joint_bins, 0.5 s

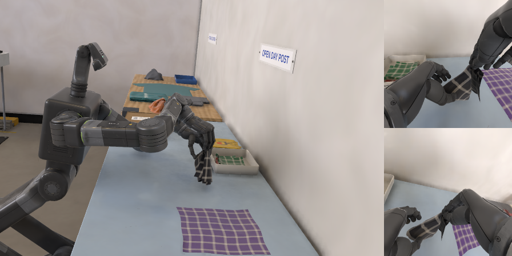R joints 105 24 -83 100 47 -101 98, 588 -83 202, 26 2 -96, 86 -46 23, 0, tips 14 42 124, 23 49 125, 4 50 126, -13 47 122, -27 49 109. L joints 58 16 -41 108 26 -79 76, 576 -19 135, 20 -62 -76, -98 -18 -10, 42, tips 15 -18 125, 21 -74 125, 4 -74 125, -13 -74 122, -28 -76 109. Torso joints 202. Base. Camera 352 -1455 674, 11 95 -28, 99 -9 10

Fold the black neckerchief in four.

128 128 128 128 128 128 128 0 128 128 128 128 128 128 128 128 128 128 128 128 128 128 128 128 128 128 128 128 128 128 64 128 122 128 128 135 128 128 135 128 128 135 128 128 135 128 128 128 128 128
